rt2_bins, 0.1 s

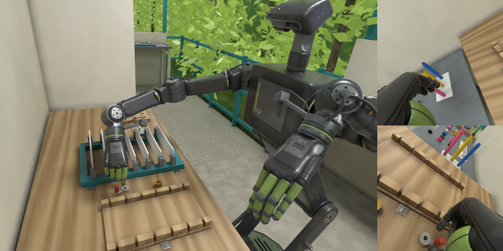R 595 -77 892, 0 1 -100, 8 100 1, 15, tips 15 25 124, 16 67 124, 6 44 73, -10 40 65, -21 39 58. L 349 339 1106, 0 0 -100, -97 -25 0, 96, tips 15 12 123, 21 -106 124, 4 -106 125, -13 -107 122, -28 -104 102. Base. Camera 666 615 1434, -36 -83 -43, -93 37 7

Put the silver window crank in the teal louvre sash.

0 127 128 128 128 128 128 199 128 128 128 128 128 128 128 128 128 128 128 128 128 128 128 128 128 128 128 128 128 0 128 128 128 128 128 128 128 128 128 128 128 128 128 128 128 128 128 128
